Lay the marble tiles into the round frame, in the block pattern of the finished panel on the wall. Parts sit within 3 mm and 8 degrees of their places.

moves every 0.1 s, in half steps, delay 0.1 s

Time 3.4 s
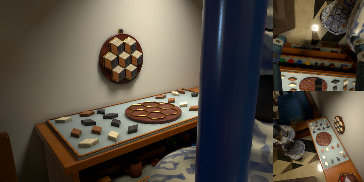C514 R592529401500600500403500478142t500418647i571541647m429541647e563436332

hold
B502498502
B507494506
B515489512
B522483518
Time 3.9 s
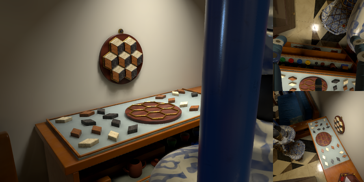C514 R592529403500600500403500476142t500418647i571541647m429541647e564436333

B529478523
B535473528
B540470532
B543467535
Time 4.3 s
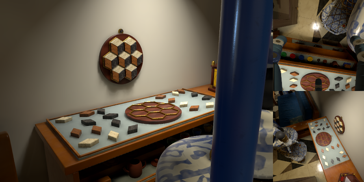C514 R593529421500600500405500469142t500418647i571541647m429541647e569436347

B547464538
B549463539
B551462540
B550463540
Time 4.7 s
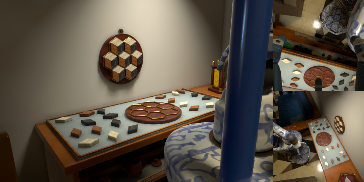C514 R592529449500600500409500459142t500418647i571541647m429541647e577436372

B549464539
B545466537
B542468534
B537472530
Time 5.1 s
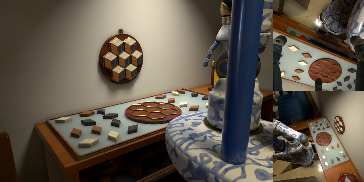C514 R588529476500600500414500448142t500418647i571541647m429541647e582436398

B531476525
B525481520
B518486514
B510492508
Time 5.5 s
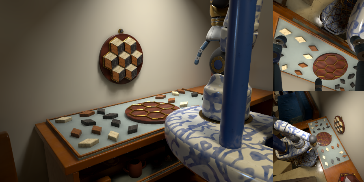C514 R584529492500600500418499442142t500418647i571541647m429541647e583436416

hold
hold
hold
hold
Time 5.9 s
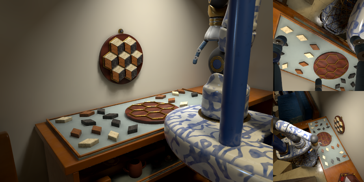C514 R583529494500600500419500442142t500418647i571541647m429541647e583436419

hold
hold
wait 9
R497510518t500504500i497498500m503498500
R492522540t500509500i492495500m508495500
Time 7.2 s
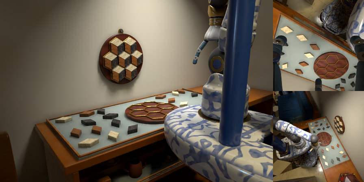C514 R583529494499600500419500442142t500418647i571541647m429541647e583436419

R486536566500502500500t500512500i490494500m510494500
R481544581502502501500t500510500i491495500m509495500
R481548587t500507500i491495500m509495500
R482548590504502502500t500506500i491495500m509495500
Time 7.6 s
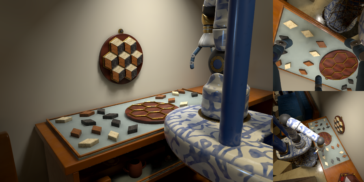C514 R580537509499600499418499443121t500431647i560534647m440534647e571436436

R482550590t500505500i491495500m509495500
R482550590504502502500t500506500i491495500m509495500
R483550588504502502500t500507500i491495500m509495500
R483550588504504502500t500508500i490495500m509495500
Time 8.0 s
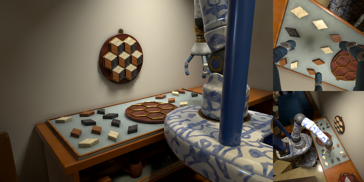C514 R577548528499600500417499444100t500438647i549528647m451528647e557443459

R481548587t500508499i490494499m510494499
R480548589t500508499i490494495m510494495
R480548589504502502500t500508500i490494491m510494491e485564574
R480550589t500508500i490494487m511494487e488568571
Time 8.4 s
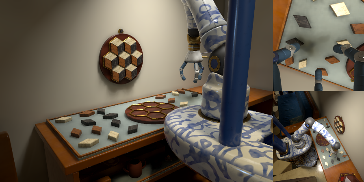C514 R573558547499600501416500445074t500448646i536521644m463521644e552455477

R481548587504504502500t500511495i496498494m504498494e496570568
R483548588t500512491i496498494m504498494e502574564
R483548588504502502500t500512488e506580559
R482546586504502502500t500510494i496498498m504498498e511586557
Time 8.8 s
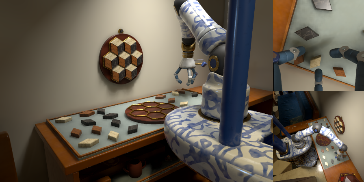C514 R569569566499600501415500447053t500462640i529517634m471517634e550471492

R482538579t500510499i489493494m511493494
R485526567504502502500t500498501i500500499m500500499
R490522550t500499496i503501500m498501500
R493520532503502503500
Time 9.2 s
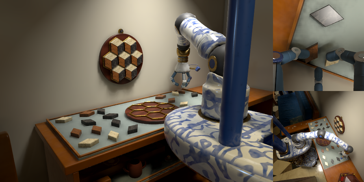C514 R566576582499600502415500448040t500469637i523513631m477513631e553489503

R498512516t500500497
R500502506i501501501
hold
hold
R506512502497500497500
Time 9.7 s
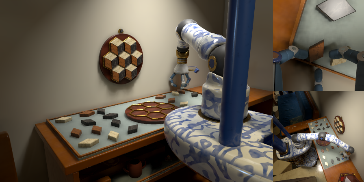C514 R565578585497600503414499449047t500468633i528516632m473515632e556495506

R508526506493500495500
R507530505495500496500
R504524502
R500514500
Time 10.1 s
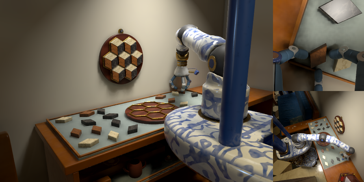C514 R567583586500600500414500449047t500468633i528516633m473515632e557501508

R499510502
hold
hold
R500500500m499500501
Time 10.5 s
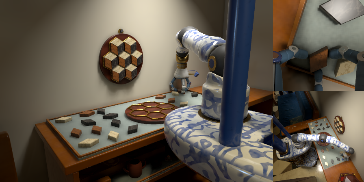C514 R567585586500600500414500449047t500468633i528516633m473515632e557503508

Rt500502500i498499500m502499501
Rt500504500i496498500m504498500
Rt500504500i496497500m504497500
Ri496497500m505497500
Rt500506500i496497500m504497500
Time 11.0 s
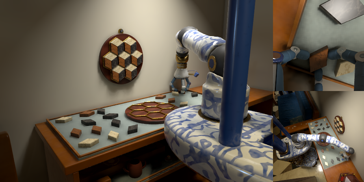C514 R567585586500600500414500449040t500472633i525514633m476514633e557503508

Rt500503499i498499499m502499499
Rt500505498i495498497m504498497
hold
R500498500i496497497m504497497
R500492500t500503498
R501484498502500501500
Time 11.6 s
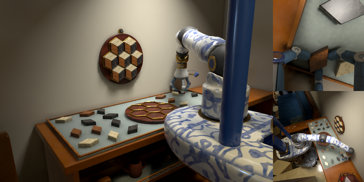C514 R567585586500600500414500449037t500473633i523514632m477514632e557503508

R498470495
R493458486500498500500
R484454472498494499500
R472458452498490499500
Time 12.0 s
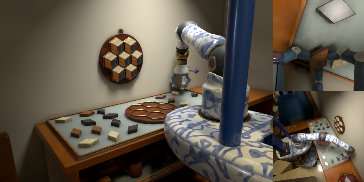C514 R566578584500600501415500448037t500473632i523514632m478514632e556497506

R458472428498486499500e446418454
R450486412498484499500e442416441
R447494404500484500500e451420436
R446498402498482499500
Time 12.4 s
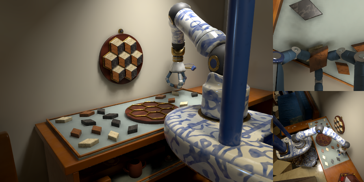C514 R558574571500600501420500440037t500473632i523514632m478514632e546480497

R446498402498482499500
R446498402498482499500
R446498402498482499500
R446498402498482499500e477456436
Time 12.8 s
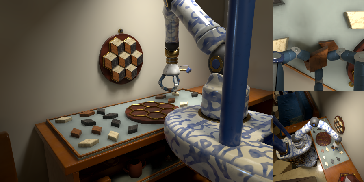C514 R545573546500600501430500429037t500473632i523514632m478514632e539465482

R445500403498482499500i497496498m503497498
R445500403498482499500
R446498402498484499500
R446498402498484499500
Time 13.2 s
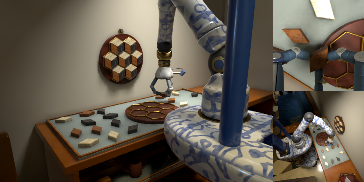C514 R533574525500600501440501420037t500473632i523514632m478513632e535455469

R444500401498482499500e490474440
R447500404498482499500e491478444
R452504413498484499500e493484454
R457510426499484502500e493490465
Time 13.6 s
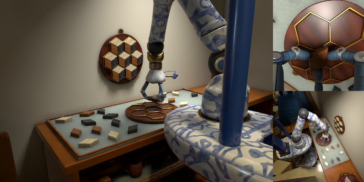C514 R521574504501600501451501413037t500473632i523514632m478513632e534449455

R468514446499488502500
R480512464498490499500
R491506481
hold
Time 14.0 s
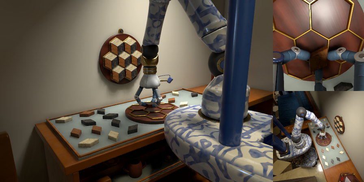C514 R515576494501600501459501409037t500473632i523514632m478513632e532448450

hold
R501500503499500502500
hold
hold
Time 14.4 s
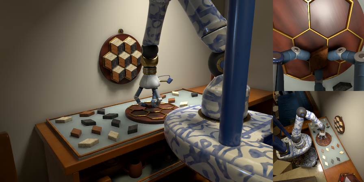C514 R515577494500600500459500409037t500473632i523514632m478513632e532448450

R506498500
R512500503498502499500
R509504504
R502510501
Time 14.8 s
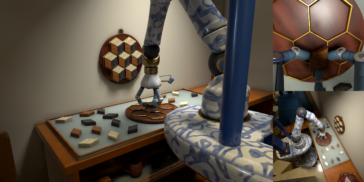C514 R517577494500600499458499409037t500472632i523514632m478513632e533448450

R500514500
R500516500
R500514500
R499508497t500503499i498497499m502497499
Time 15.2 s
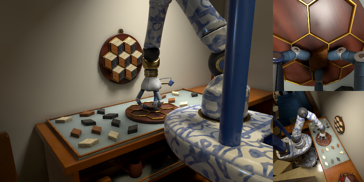C514 R517580494500600499458499409037t500473632i523514632m478513632e531449452

R499504497t500501500i499499500m501499500
R499502497t500499500i501500500m499500500
Rt500499500i501501500m499501500
R500496500t500498500i502501500m498501500
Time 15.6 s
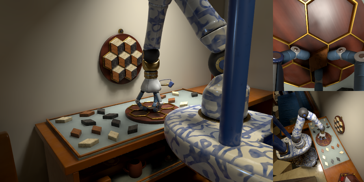C514 R516581493500600499458499409039t500471633i524514633m477514633e531450453

R500478500t500498500i502501500m498501500
R500462500t500497500i502501500m497502500
R501472498i502501500
R502490501m498501500
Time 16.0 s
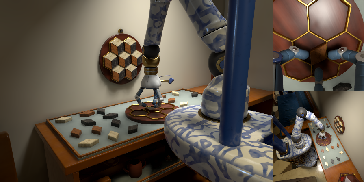C514 R516576493500600500458500409044t500469633i526515633m475515633e533448450

hold
Rm499500500
R496498498
R483494489500508500500
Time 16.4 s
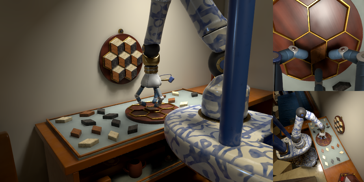C514 R516575493500600499458499409047t500468633i527516633m473516633e534447450

R467488475500518500500
R447486461500526500500
R432486450500532500500e474502452
R424492443500536500500
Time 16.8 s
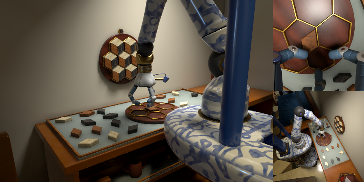C514 R508573487500600499445500417047t500468633i527516633m473516633e532447445

R422498442500536500500
R426500443500534500500
R425502445500534500500
R432510450499534502500
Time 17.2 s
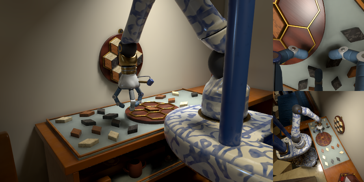C514 R491572475501600500425501434047t500468633i527516633m473516633e525449435

R442518457499532502500e465524464
R459520468500526500500e468522472
R472518478500518500500e476518484
R486512492499510502500
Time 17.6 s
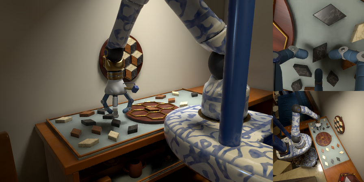C514 R480576467501600500412501452047t500468633i527516633m473516633e518454427

hold
hold
hold
R500514504500502500500
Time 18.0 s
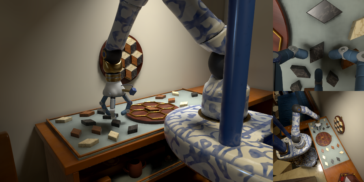C514 R479577466500600500411500454047t500468633i527516633m473516633e516455427

R501530509500504500500
R499534508500504500500
R500528504
R502520501
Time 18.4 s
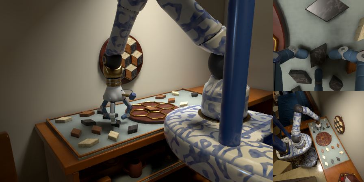C514 R479583468501600500410500456047t500468633i527516633m473516633e513458429

R500512500
hold
hold
Rt500502500i497498500m502498500
Rt500505500i496497500m504497500
